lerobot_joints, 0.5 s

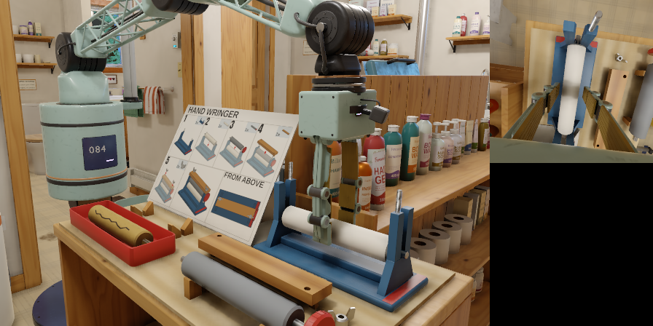R joints 0 74 37 0 66 0, 1132 1 93, 3 0 -100, 0 -100 0, 64. Torso joints 206. Camera 1519 -586 358, -71 67 -21, 68 73 0
{"j1.pos": 0.0, "j2.pos": 74.5, "j3.pos": 37.4, "j4.pos": 0.3, "j5.pos": 66.4, "j6.pos": -0.1, "grip.pos": 36, "t1.pos": 206.2}

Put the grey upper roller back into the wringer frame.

{"j1.pos": 1.8, "j2.pos": 71.7, "j3.pos": 37.8, "j4.pos": 0.2, "j5.pos": 68.6, "j6.pos": -1.9, "grip.pos": 36, "t1.pos": 206.2}
